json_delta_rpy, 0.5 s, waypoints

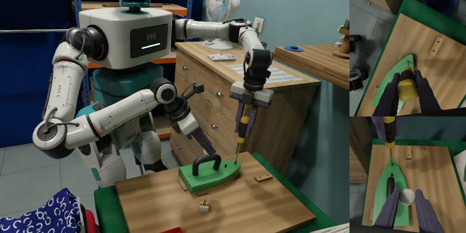R 476 -92 904, 40 47 -78, 76 -65 0, 31. L 524 66 913, 0 0 -100, 100 4 0, 29. Base. Camera 762 -738 1395, -48 73 -49, 81 58 7

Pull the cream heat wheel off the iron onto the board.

{"right": {"position": {"x": -21.6, "y": -93.8, "z": -124.5}, "rotation": {"roll": -0.3, "pitch": 0.3, "yaw": -7.0}, "grip": 0.00}, "left": {"position": {"x": 0.0, "y": 0.3, "z": -4.0}, "grip": 0.00}}
